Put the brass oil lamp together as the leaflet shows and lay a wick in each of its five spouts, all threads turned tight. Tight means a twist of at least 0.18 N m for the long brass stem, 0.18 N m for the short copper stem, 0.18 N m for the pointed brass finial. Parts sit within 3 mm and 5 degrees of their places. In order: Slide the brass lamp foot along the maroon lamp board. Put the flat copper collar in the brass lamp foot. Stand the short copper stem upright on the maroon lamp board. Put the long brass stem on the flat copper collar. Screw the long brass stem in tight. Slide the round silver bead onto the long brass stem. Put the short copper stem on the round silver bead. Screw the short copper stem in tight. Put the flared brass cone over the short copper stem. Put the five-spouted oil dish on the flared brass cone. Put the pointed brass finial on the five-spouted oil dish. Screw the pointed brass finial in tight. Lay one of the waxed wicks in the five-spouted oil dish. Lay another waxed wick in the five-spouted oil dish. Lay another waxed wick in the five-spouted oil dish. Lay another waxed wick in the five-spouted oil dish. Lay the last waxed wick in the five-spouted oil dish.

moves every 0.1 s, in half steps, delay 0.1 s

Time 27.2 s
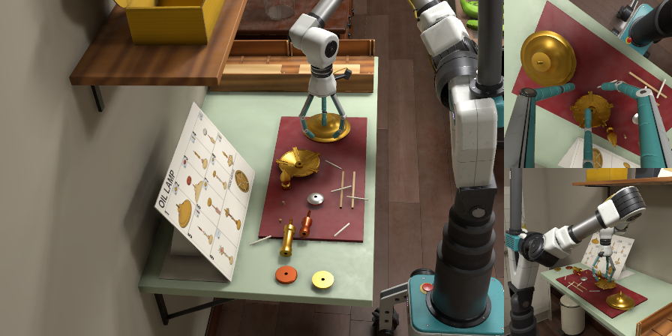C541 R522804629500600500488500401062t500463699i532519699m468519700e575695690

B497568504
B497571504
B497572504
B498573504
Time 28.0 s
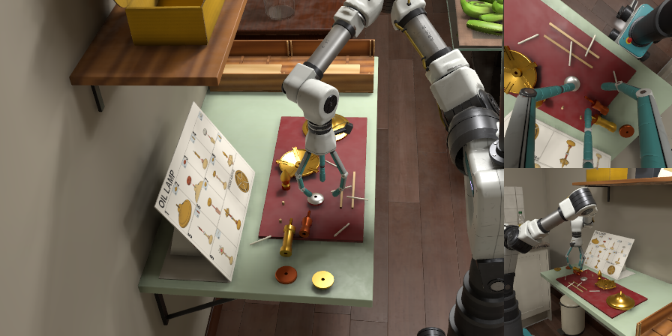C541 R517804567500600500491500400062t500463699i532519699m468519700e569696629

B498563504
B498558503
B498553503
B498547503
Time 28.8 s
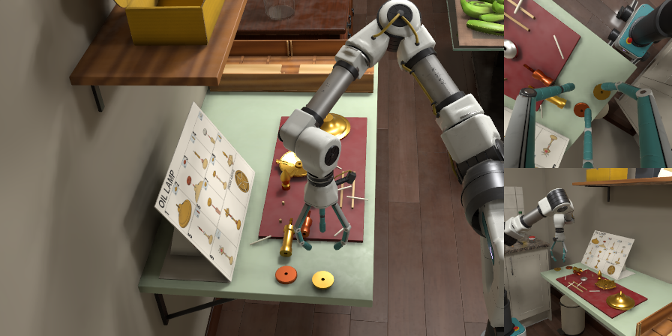C541 R513804525500600500492500400062t500463699i532519699m468519700e565697589

B500510500
hold
hold
hold
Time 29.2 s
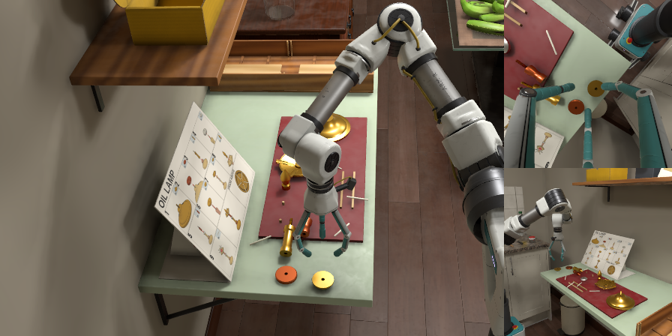C541 R513804523500600500492500400062t500463699i532519699m468519700e565697587

hold
hold
R498500494500492500500t500498500i501501500m499501500
R491502495500480500500t500496500i503502500m497502500
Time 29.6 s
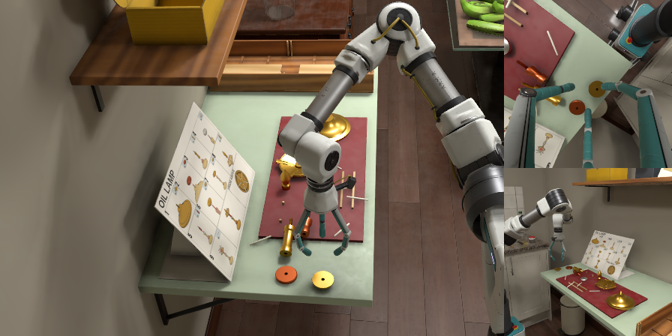C541 R513804523500600500493500400062t500463699i532519699m468519700e565696586

R479508496500458500500
R469516497500438500500m498501500
R459522497500414500500
R449526497501398502500e460536498
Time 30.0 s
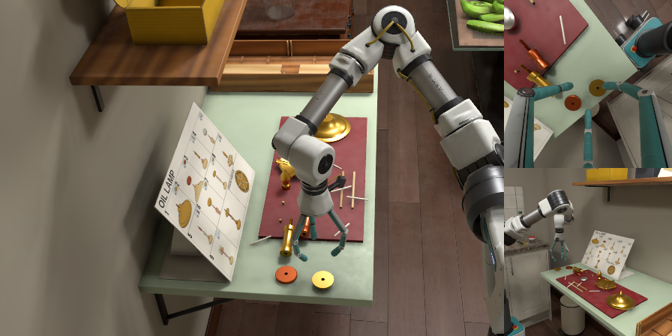C541 R508807522500600500526500403068t500459699i535520699m465520700e560699585

R443528496501388502500e458540498
R443530496501386502500e456544496
R443530496500384500500e458542495
R445530498500386500500e459542494
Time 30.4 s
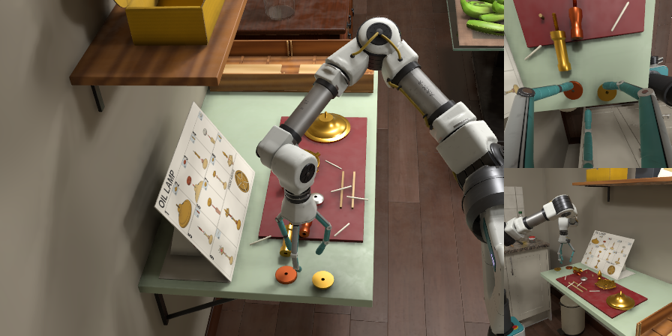C541 R498812522500600500581500441068t500459699i535520699m465520700e552705584

R452536497500400500500e462542494
R462540497501422502500
R478540497500450503500
R490532497
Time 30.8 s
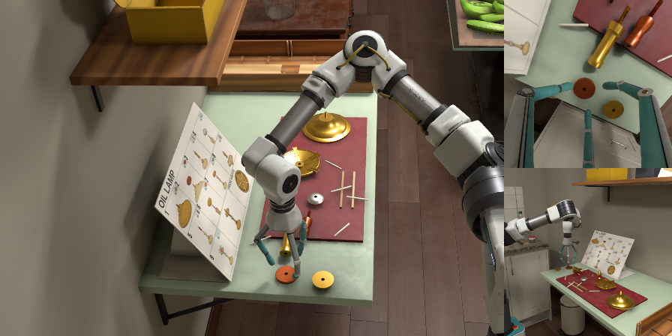C541 R490819522501600501599499488068t500459699i535520699m465520700e545711582

R499520498
hold
hold
hold
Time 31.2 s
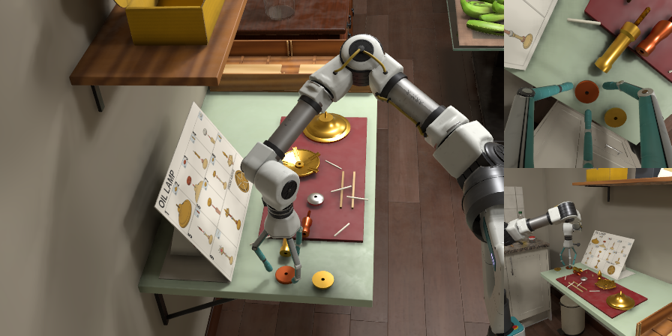C541 R490822522500600500600500492068t500459699i535520699m465520700e545712582

hold
R499506496
R498514494
R498522494
R499522496500498500500
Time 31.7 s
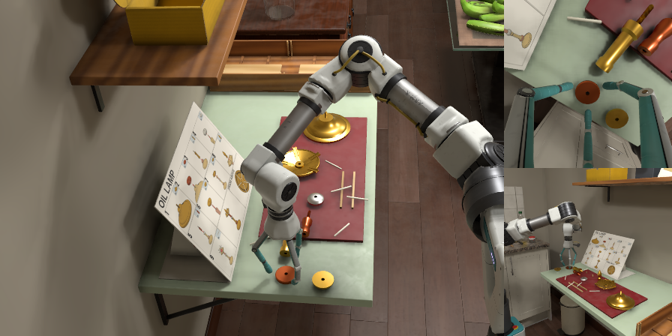C541 R489824522500600500600500492068t500459699i535520699m465520700e544713581

R500516497
hold
hold
hold
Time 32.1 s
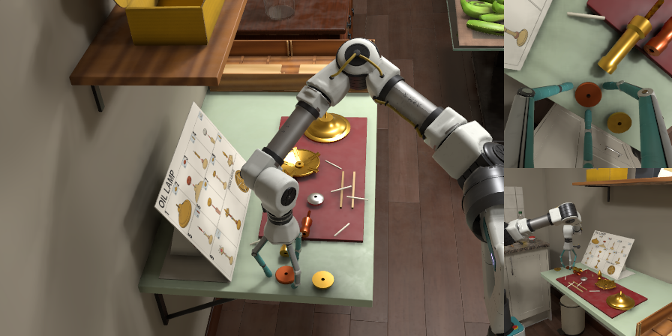C541 R489827522500600500600500493068t500459699i535520699m465520700e543714581

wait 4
Rm499500500
hold
hold
Rt500505500i495497500m505497500
Rt500511500i491494500m510494500
Rt500512500i490494500m510494500
Rt500501500i498499500m502499500
